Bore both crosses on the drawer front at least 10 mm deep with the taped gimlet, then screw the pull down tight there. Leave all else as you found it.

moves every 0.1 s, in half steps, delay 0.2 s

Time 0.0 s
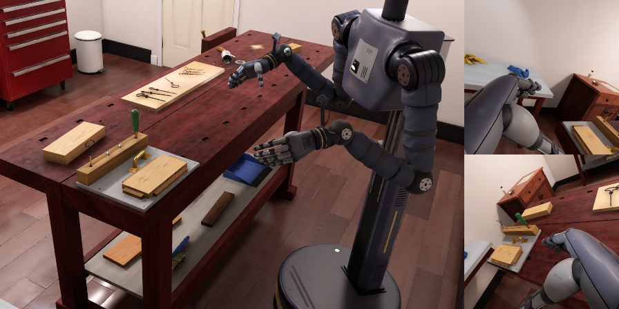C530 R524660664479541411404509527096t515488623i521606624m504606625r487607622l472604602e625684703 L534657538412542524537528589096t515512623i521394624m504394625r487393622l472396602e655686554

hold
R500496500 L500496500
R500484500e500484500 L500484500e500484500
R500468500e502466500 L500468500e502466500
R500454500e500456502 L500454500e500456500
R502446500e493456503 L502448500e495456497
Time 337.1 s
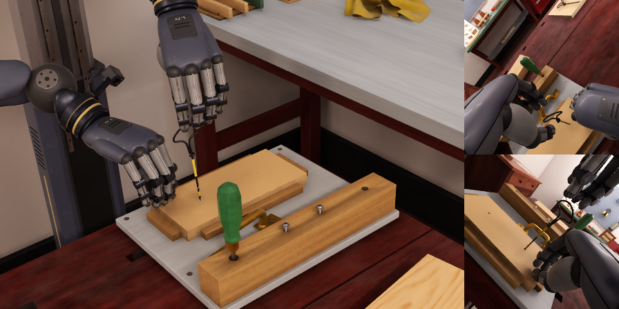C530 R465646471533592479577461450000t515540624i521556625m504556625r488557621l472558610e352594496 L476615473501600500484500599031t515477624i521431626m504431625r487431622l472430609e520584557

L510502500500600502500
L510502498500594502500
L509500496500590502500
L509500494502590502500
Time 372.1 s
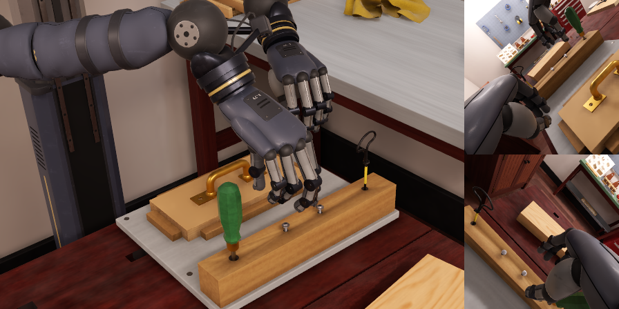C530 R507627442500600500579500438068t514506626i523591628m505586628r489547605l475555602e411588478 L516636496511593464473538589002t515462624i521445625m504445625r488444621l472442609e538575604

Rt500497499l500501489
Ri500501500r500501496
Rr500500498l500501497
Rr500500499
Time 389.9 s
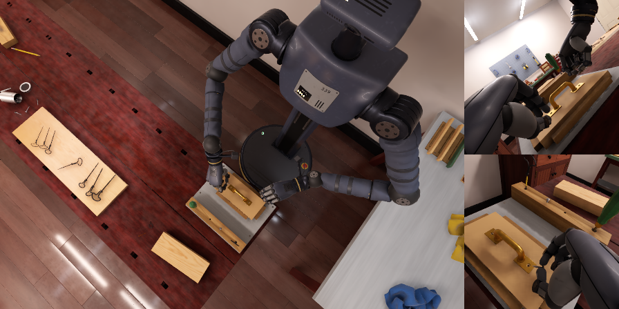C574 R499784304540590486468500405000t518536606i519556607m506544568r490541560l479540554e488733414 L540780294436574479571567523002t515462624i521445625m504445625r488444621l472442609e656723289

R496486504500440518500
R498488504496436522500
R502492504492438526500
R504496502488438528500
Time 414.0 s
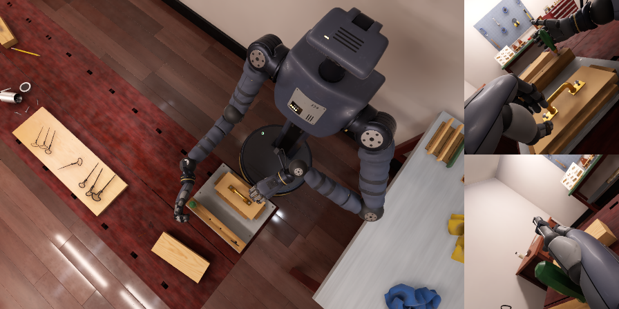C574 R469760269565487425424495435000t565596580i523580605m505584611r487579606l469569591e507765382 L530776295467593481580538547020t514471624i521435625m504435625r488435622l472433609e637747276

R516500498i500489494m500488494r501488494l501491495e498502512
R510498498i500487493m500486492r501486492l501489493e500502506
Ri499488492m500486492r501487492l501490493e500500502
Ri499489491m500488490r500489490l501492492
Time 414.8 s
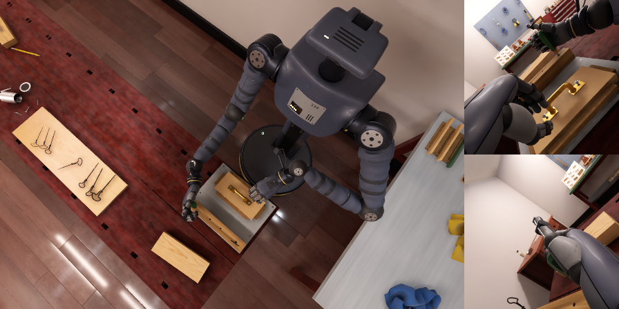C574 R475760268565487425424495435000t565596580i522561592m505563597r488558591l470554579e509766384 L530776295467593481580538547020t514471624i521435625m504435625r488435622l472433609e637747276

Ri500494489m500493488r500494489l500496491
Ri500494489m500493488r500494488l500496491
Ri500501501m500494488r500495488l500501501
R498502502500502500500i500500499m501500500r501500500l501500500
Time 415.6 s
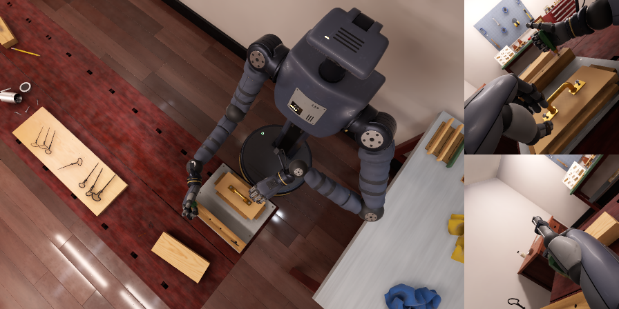C574 R476759267564486425424494436000t566595580i522552576m505550576r488547573l471547566e509766384 L530776295467593481580538547020t514471624i521435625m504435625r488435622l472433609e637747276

hold
R500504504i500499496m500499496r500499497l500500499
Rl500500499
Rr500499497
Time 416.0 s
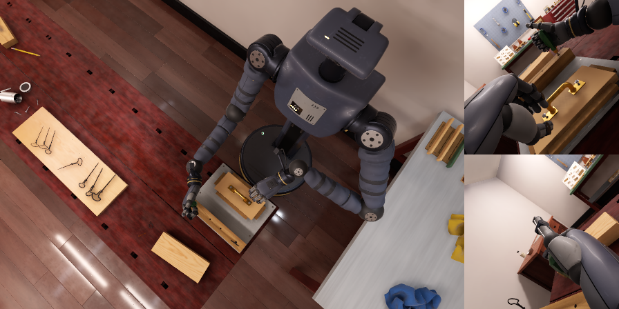C574 R476759267564486425424494436000t565595580i522552575m505550574r488547572l470547565e509766384 L530776295467593481580538547020t514471624i521435625m504435625r488435622l472433609e637747276

Rm500499496l500500499
Rr500499497l500500499
hold
Ri500499497l500500499
R500506506500502500500r500499497
Ri500499496l500500499
hold
Rm500500496l500500499
Rr500499497
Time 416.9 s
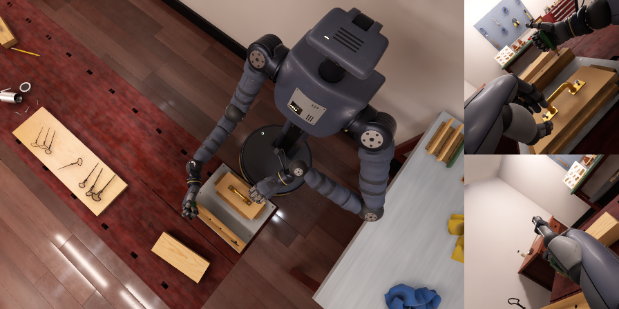C574 R476759267565486425424494435000t566595579i522551574m505549573r488546570l471547563e509766384 L530776295467593481580538547020t514471624i521435625m504435625r488435622l472433609e637747276

hold
Rl500500499
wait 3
Rr500499497
hold
hold
R500486502l500500499e486500516
R500462500e470496524
R502430502500500500500i500499497m500500496r500500497e460490526
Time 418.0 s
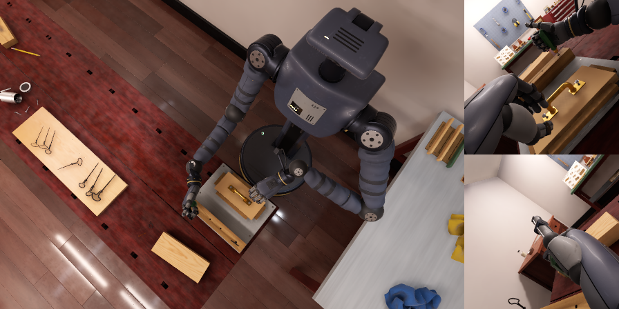C574 R476759267565486425424494435000t567595579i522551573m505549572r488545570l471547563e509766384 L530776295467593481580538547020t514471624i521435625m504435625r488435622l472433609e637747276

R510416506500496500500i500500497r500500497e454486526
R534438518500490502500m500500496e470494534
R560466533500484500500r500500497l500500499e496508540
R578486545500482500500e513514550
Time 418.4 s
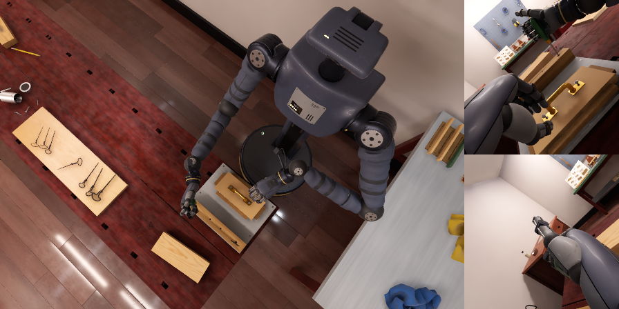C574 R477745268567486427426494433000t566595580i522550572m505550571r488544568l471547563e501764389 L530776295467593481580538547020t514471624i521435625m504435625r488435622l472433609e637747276

R585494553500482500500i500500497r500500497
R589498555500480500500
R589500553500480500500
R587500551500480500500
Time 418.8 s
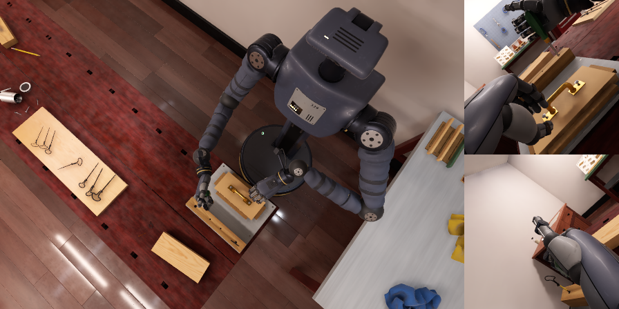C574 R495742278575486436435495424000t566595580i522550572m505550571r488544568l471547563e502766399 L530776295467593481580538547020t514471624i521435625m504435625r488435622l472433609e637747276

R581502549500480500500
R562510543498480500500
R542520534498480500500
R526522524500480500500
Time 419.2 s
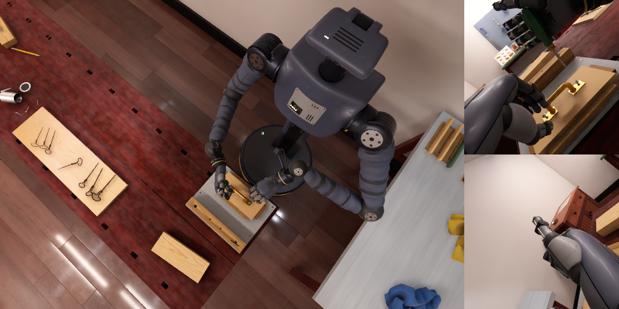C574 R513743290584486447446495416000t566595580i522550572m505549571r488544568l471547563e506768410 L530776295467593481580538547020t514471624i521435625m504435625r488435622l472433609e637747276

R514520518500484500500
R506512510500490500500
hold
R500500500
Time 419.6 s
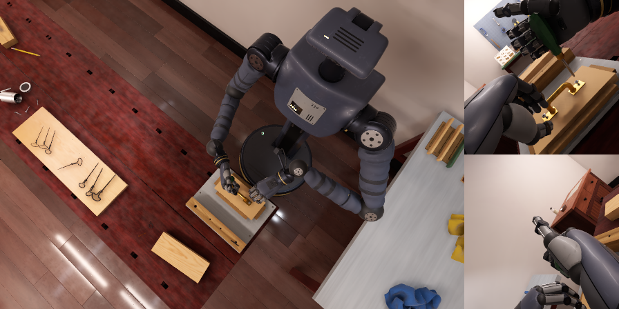C574 R518747295590486458457495410000t566595580i522550572m505549571r488544568l471547563e508768413 L530776295467593481580538547020t514471624i521435625m504435625r488435622l472433609e637747276

hold
R500500500500496502500
R498500506500480502500
R496502514502458502500
R494504520502438502500
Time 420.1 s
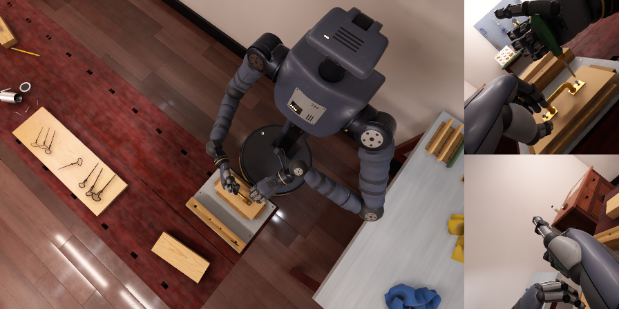C574 R519747295591486460459494409000t566595580i522550572m505549571r488544568l471547563e507768412 L530776295467593481580538547020t514471624i521435625m504435625r488435622l472433609e637747276

R494504526502424502500
R496502528502418502500
R498500530502414502500
R500500528500418502500
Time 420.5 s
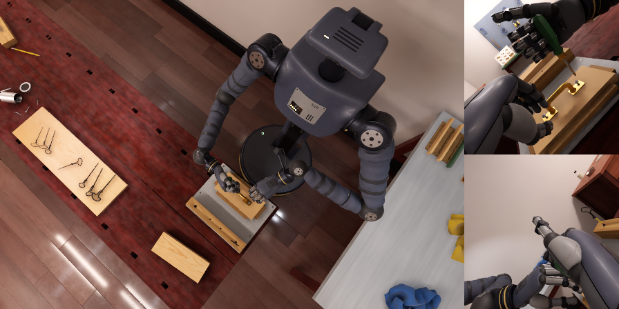C574 R518748301599487500499495400000t566595580i522550572m505549571r488544568l471547563e495763400 L530776295467593481580538547020t514471624i521435625m504435625r488435622l472433609e637747276

R502502526500428504500
R504502522500442504500e487458422
R504500516500456502500e485460442
R500500510500474502500e488474468
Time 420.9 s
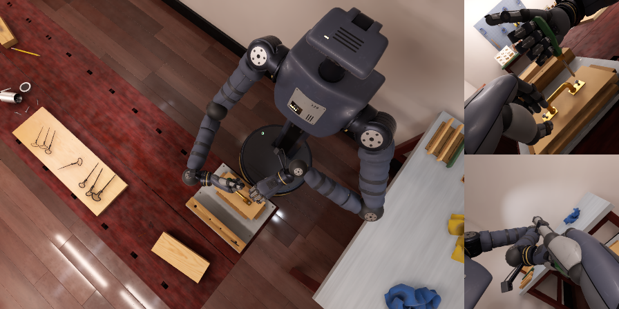C574 R517749309583488555554496416000t566595580i522550572m505549571r488544568l471547563e487754378 L530776295467593481580538547020t514471624i521435625m504435625r488435622l472433609e637747276

R500500504e494490488
hold
hold
hold
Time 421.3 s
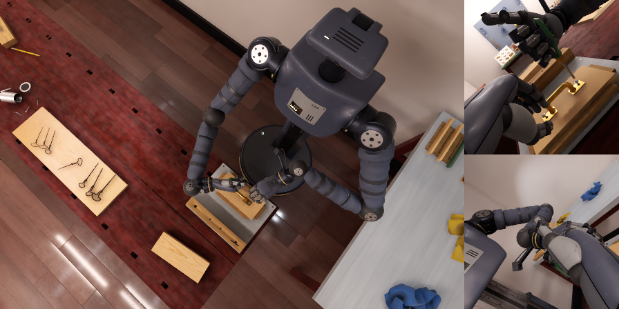C574 R517749312570489571571497430000t566595580i522550572m505549571r488544568l471547563e485748371 L530776295467593481580538547020t514471624i521435625m504435625r488435622l472433609e637747276

hold
R502504498
R504510498500500502500e496496500
R504514500e492492500
R502512500e492492500
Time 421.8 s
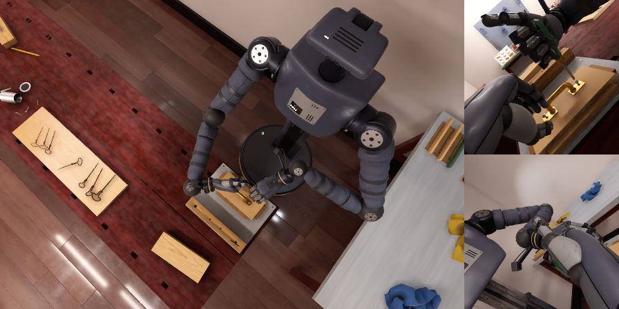C574 R517749312570489571571497430000t566595580i522550571m505549571r488544568l471547563e485748370 L530776295467593481580538547020t514471624i521435625m504435625r488435622l472433609e637747276

R500508500l500500499
hold
R498504500502500500500
hold
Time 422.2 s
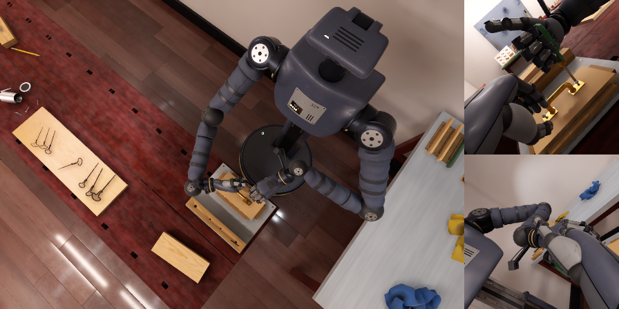C574 R518751312570490571571498430000t566595580i522550571m505550571r488544568l471547563e484747370 L530776295467593481580538547020t514471624i521435625m504435625r488435622l472433609e637747276

hold
R500506500
R500508496502506500500
R506508484502536500500
R512508470502570498500
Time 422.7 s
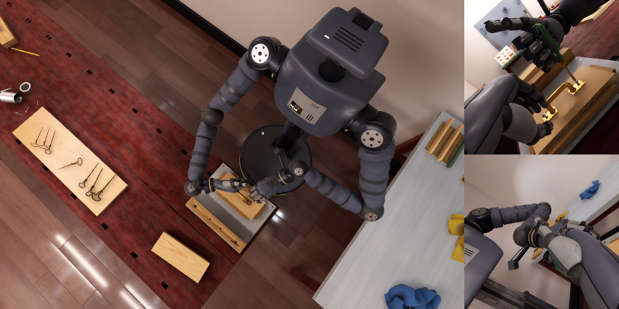C574 R518751312570490571571498429000t566595580i522550571m505549571r488544568l471547563e484747370 L531776295467593481580538547020t514471624i521435625m504435625r488435622l472433609e637747276

R508508466502586496500i500499497
R502506464502588496500
R498508462502588498500e535542616
R492508460502590496500r500500497e545536606
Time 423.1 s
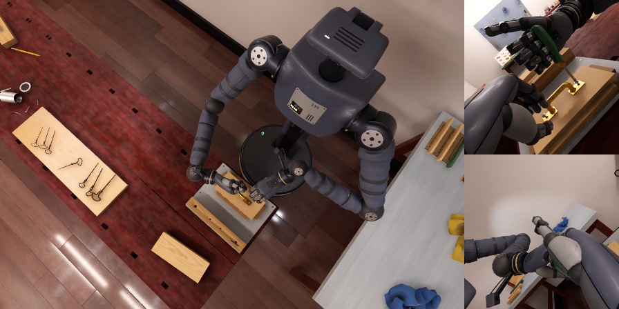C574 R521751304595491530530497405000t566595580i522550571m505550571r488544568l471547563e484754387 L531776295467593481580538547020t514471624i521435625m504435625r488435622l472433609e637747276

R484506462502590496500
R478508466502590496500
R474508470500588496500
R470508474500586496500i500500496m500500496
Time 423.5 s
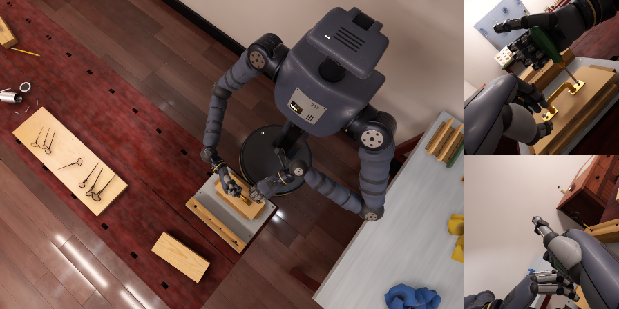C574 R520751293594491467467497406000t566595580i522550571m505549571r488544568l471547563e492762409 L531776295467593481580538547020t514471624i521435625m504435625r488435622l472433609e637747276

R470506480498578496500
R470504488498568496500e502500506
R474504490500558496500l500500499e528514492
R484502494500538496500e538518490
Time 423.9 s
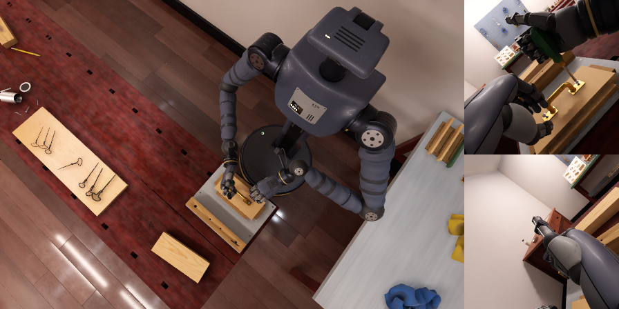C574 R513751286560490421420496440000t566595580i522550571m505549571r488544568l471547563e499764417 L531776295467593481580538547020t514471624i521435625m504435625r488435622l472433609e637747276

R496498500500510496500
R512496506498474498500
R522496512498444498500
R526500518500430498500r500500497e490494506
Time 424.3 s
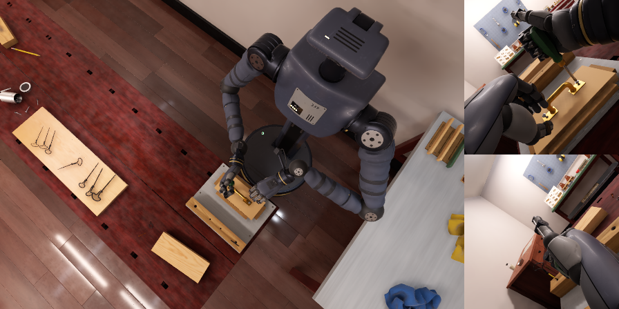C574 R510751285545490411411498455000t566595580i522550571m505549571r488544568l471547562e501765416 L531776295467593481580538547020t514471624i521435625m504435625r488435622l472433609e637747276

R528500522502424500500e490498488
R528498526500420500500e470490468
R524500530500416498500e451480447
R516500536500414498500r500500497l500500499
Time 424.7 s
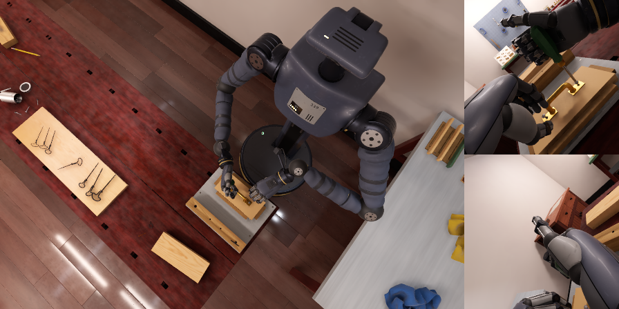C574 R517751290583490446445498416000t566595580i522550571m505549570r488544568l471547562e497764416 L530776295467593481580538547020t514471624i521435625m504435625r488435622l472433609e637747276

R512500538500412500500
R508500540500412500500
R502500540500412500500i501500497
R494500538500412500500
